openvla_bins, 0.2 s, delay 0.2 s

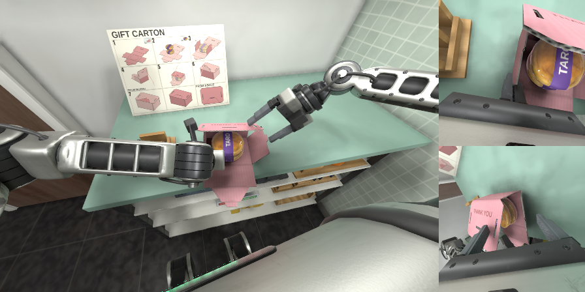R 132 -47 443, -67 49 55, 74 41 53, 100. L -46 44 456, -2 8 100, 100 -2 2, 1. Base. Head -19 50. Camera 1195, 0 -64 -77

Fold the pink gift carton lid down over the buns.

114 128 125 128 127 129 149 128 128 128 128 128 128 0 128 128 128 128 128
